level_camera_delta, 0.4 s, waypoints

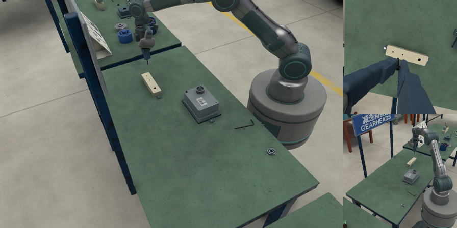R -171 729 1124, 0 100 0, 42 0 -91, 8. Base. Camera 1717, -5 72 70, 100 6 0

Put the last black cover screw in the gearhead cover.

R617489408500500500493
